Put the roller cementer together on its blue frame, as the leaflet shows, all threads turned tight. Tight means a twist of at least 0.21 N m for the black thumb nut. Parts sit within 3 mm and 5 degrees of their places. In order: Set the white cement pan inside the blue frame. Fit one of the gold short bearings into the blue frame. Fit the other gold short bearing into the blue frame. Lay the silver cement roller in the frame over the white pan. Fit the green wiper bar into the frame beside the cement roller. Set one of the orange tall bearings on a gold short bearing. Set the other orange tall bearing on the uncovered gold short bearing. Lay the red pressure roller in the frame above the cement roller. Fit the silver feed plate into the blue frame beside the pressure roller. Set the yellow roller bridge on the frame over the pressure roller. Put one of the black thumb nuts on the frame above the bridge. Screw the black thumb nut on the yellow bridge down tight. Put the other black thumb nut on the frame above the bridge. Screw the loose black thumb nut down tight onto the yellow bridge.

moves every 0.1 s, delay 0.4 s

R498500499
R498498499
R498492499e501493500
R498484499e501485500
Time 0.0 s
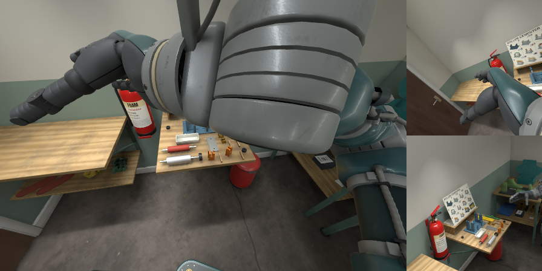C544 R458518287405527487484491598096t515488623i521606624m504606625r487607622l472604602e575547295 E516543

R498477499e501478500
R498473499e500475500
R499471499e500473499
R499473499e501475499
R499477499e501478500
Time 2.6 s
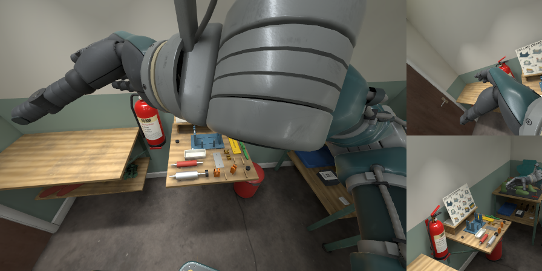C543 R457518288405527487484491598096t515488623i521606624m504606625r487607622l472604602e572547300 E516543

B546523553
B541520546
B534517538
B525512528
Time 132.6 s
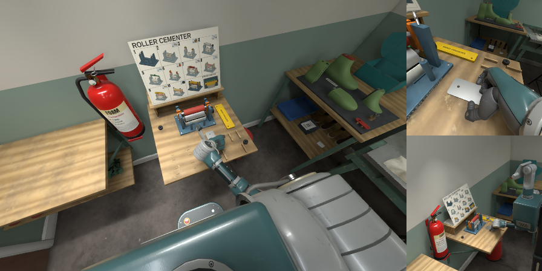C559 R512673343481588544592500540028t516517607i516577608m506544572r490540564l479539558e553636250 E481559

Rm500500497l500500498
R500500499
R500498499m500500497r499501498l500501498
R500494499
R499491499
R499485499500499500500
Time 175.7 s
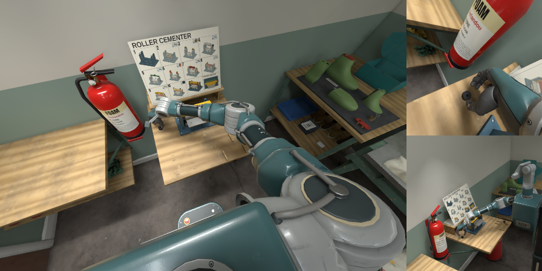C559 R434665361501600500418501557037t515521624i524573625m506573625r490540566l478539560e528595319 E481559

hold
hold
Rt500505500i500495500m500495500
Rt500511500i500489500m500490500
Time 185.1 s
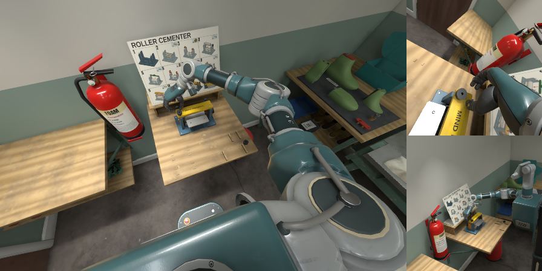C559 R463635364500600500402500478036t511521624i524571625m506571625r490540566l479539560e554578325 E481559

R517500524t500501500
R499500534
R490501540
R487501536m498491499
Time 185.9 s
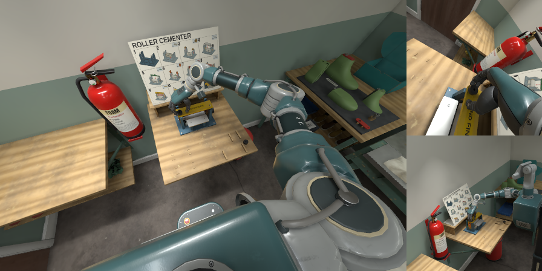C559 R470635368500600499403500478038t515522624i525577626m506573625r490540566l479539560e554578326 E481559

R509499460m500501500e529499494
R513500463t508503500i500501500
R523499479t510509500
R527500504t503503500
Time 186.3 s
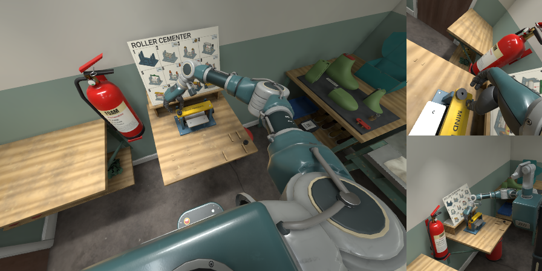C559 R463635364500600500402501478035t511521624i523571625m506571625r490540566l479539560e554578325 E481559

R516500524t500501500
R499501534t499499500
R491500539
R487501535m498492498
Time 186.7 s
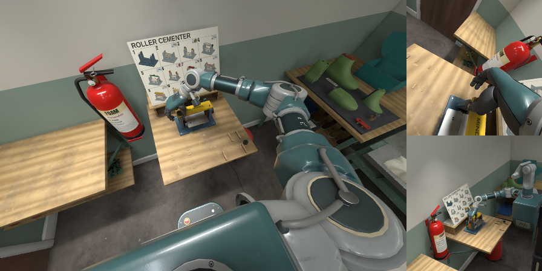C559 R470635354500600500402500478035t516522624i523572625m506572625r490540566l479539560e564578323 E481559

R477500517i499494499m500496499e469496508
R471499493m500499500
R482498473i500499500
R499498463
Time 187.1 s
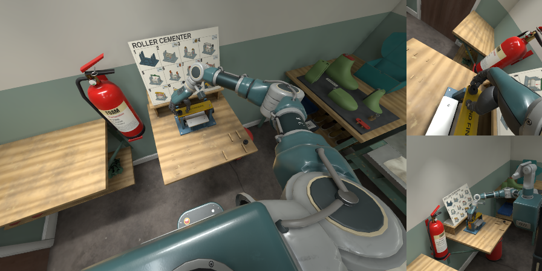C559 R470636367500600499402500478039t515522624i524577626m506573626r490540566l479539560e554579325 E481559

R509499461
R513500463t508504500
R523500479t510509500
R528500504t503504500e521497494
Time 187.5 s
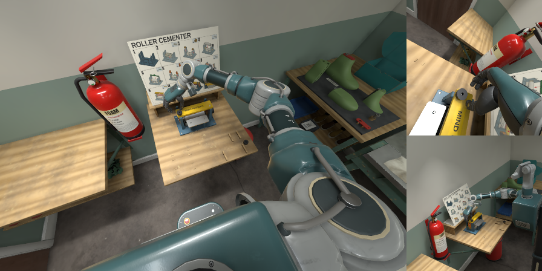C559 R463635364500600500402500478036t511521624i524572625m506572625r490540566l479539560e554578325 E481559

R516500524t500501500e500497501
R499500534e479499507
R491500540t499499500e468499510
R487500536m498492498e467499508
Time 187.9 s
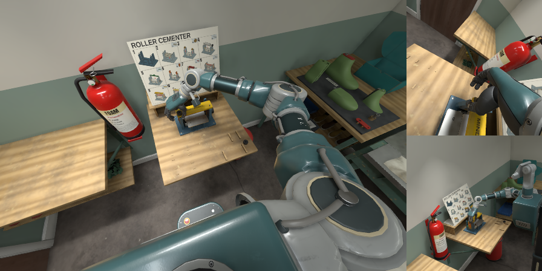C559 R470635354500600500402500478035t516522624i524572625m506572625r490540566l479539560e564578323 E481559

R477500518e468499507
R471499493m500499500
R482498473m500501500
R499499463
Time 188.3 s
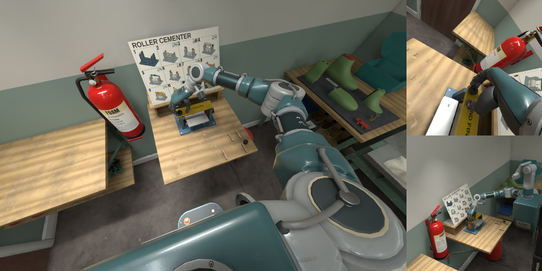C559 R470636367500600499403500478038t516522624i525577626m506573626r490540566l479539560e554577326 E481559

R509500460
R513500463t508503500
R523499479t510509500
R528500504t503504500
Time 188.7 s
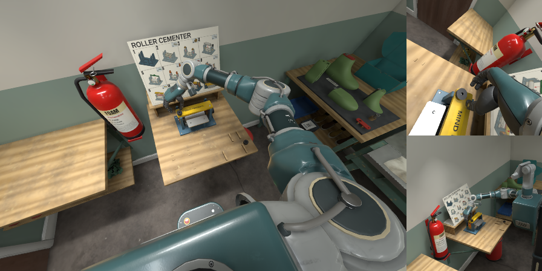C559 R463636364500600500402501478036t511521624i524572625m506572625r490540566l479539560e554577325 E481559

R516501524t500501500e499498501
R499501534e479498507
R491500540
R487500536m499492499
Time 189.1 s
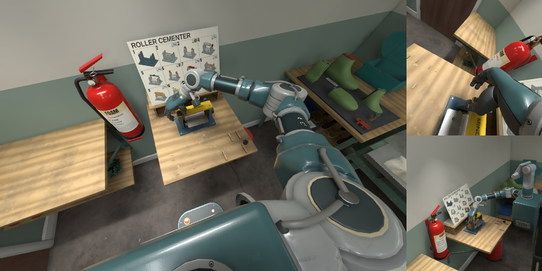C559 R470635354500600500402500478035t516522624i524572625m506572625r490540566l479539560e564578323 E481559

R477500517
R471499493m500499500
R482498473
R499498464e522499496
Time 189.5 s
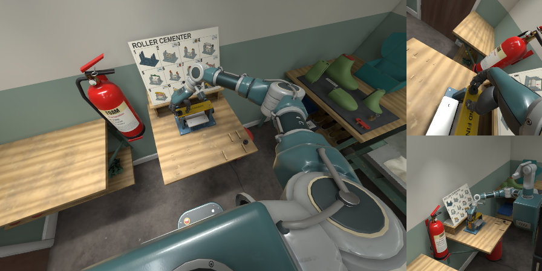C559 R470636367500600499403500478038t516522624i525577626m506573625r490540566l479539560e554578326 E481559

R508499460e529499494
R507500462e522500495
R500500473t510509500
R499500491t503504500
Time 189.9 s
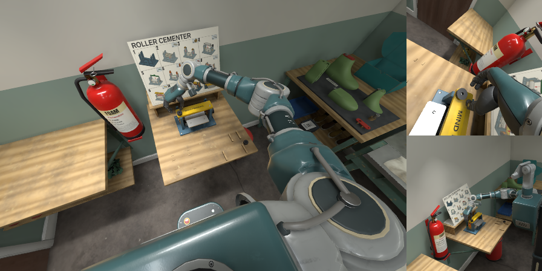C559 R463636364500600500402500478036t511521624i524572625m506571625r490540566l479539560e553578325 E481559

Rt500501500
hold
Rt499499500
hold
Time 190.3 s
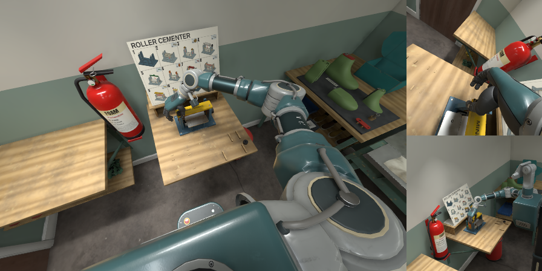C559 R464636353500600500402500478035t516522624i524572625m506572625r490540566l479539560e559577324 E481559

hold
hold
hold
R517499503
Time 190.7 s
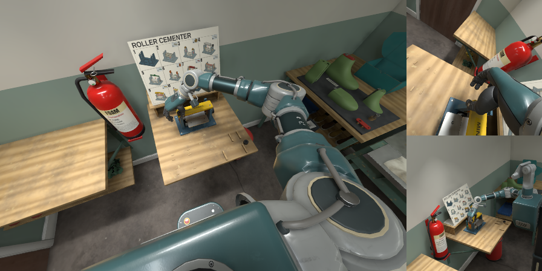C559 R465636353500600500402500478035t515522624i524572625m506572625r490540566l479539560e559578324 E481559

R531499508
R525499520
R504500529
R490500538
R488500541e467497510
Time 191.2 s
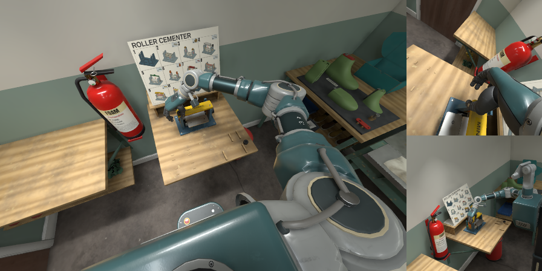C559 R469636354500600500402500478035t515522624i524572625m506572625r490540566l479539560e564577322 E481559

R480500525m499492498e468495509
R471500501i499494499m500498500
R477498477i500499500
R494498465m500501500
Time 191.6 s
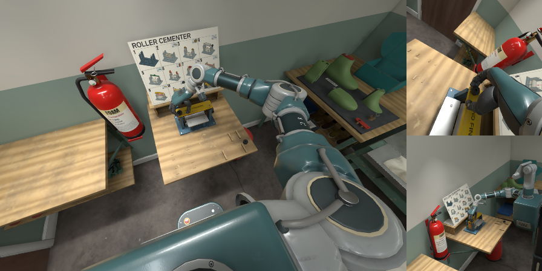C559 R470636366500600499403500477040t515522624i525578626m506575626r490540566l479539560e555578326 E481559

R507499461m500501500
R510500461
R517499473t510507500
R524499495t504505500
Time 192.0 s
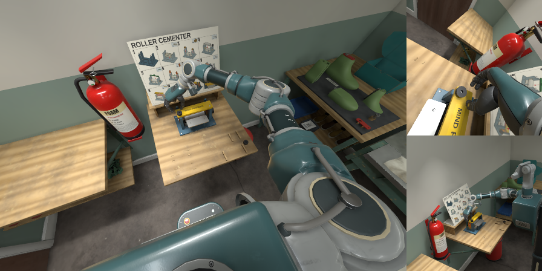C559 R463636365500600500402500478035t514521624i524571625m506571625r490540566l479539560e553577325 E481559

R517500518t501501500e505497499
R503501532t499500500
R491500538
R490500538m499495499
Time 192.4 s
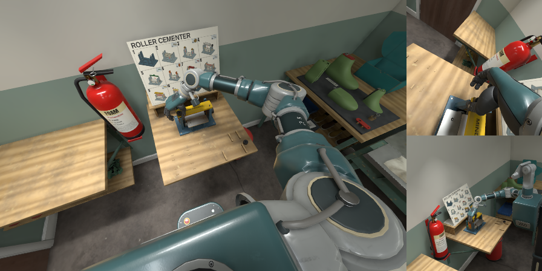C559 R468636354500600500402500478036t515521624i524572625m506572625r490540566l479539560e563578323 E481559

R484500522
R478499501m500499500
R484498479
R498498467e519498497
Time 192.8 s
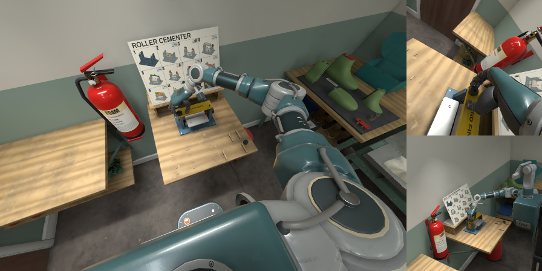C559 R469636366500600499402500478037t515522624i525575626m506573625r490540566l479539560e554577326 E481559

R508499461
R509499462
R508500477t506505500
R509500499t502502500
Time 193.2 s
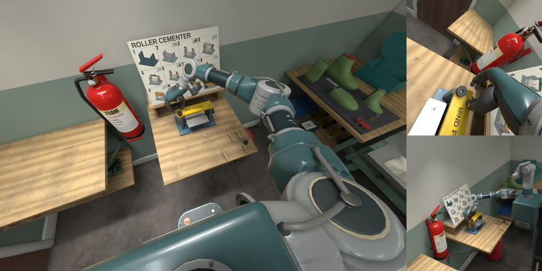C559 R464636365500600500402500478035t515522624i524572625m506572625r490540566l479539560e554577325 E481559

R504501517
R498501523
R496501516
hold
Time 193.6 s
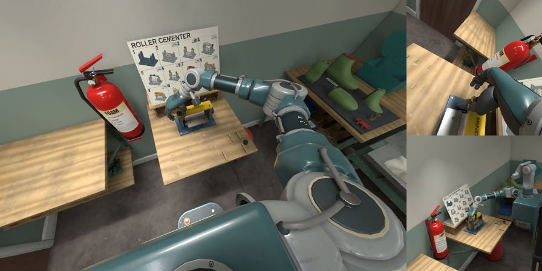C559 R467636355500600500402500478035t515522624i524572625m506572625r490540566l479539560e561577324 E481559

hold
hold
hold
hold
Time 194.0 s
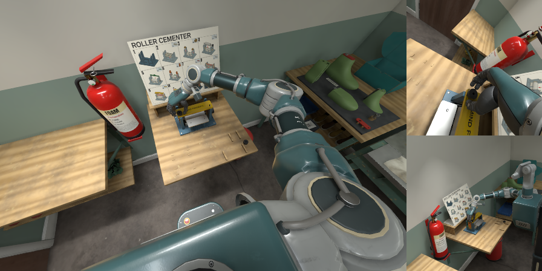C559 R467636362500600500402500478035t515522624i524572625m506572625r490540566l479539560e557578324 E481559

hold
hold
R498499499t500502500i500497500m500497500
Rt500508500i500491500m500492500
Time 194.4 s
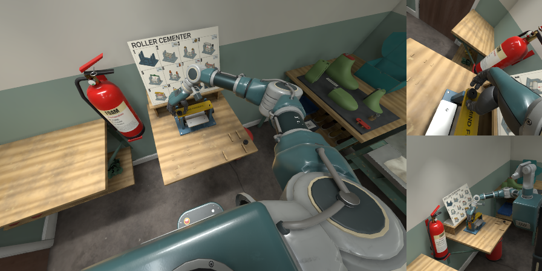C559 R468636362500600500402500478035t515522624i524572625m506572625r490540566l479539560e557578324 E481559

Rt500512500i500488500m500488500
Rt500512500i500489500m500489500
Rt500505498i499499499m500500499l500500499
Rt501517494i498495497m500496496r500500497l500500498
Rt503528489i497490495m499491494l500500497
Rt503528489i498488495m499489494r500500497l501500497
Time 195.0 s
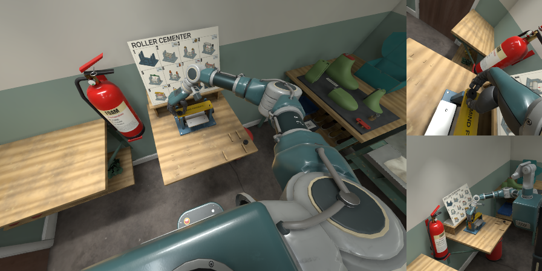C559 R467636362500600500402500478022t515527625i524564626m506564626r490540566l479539560e557577324 E481559

Rr500500497
Rt504529489i498484495m500486495r500500497l501501498
R498498498500505500500l500500498
R498498498500510500500r500500497l500500498
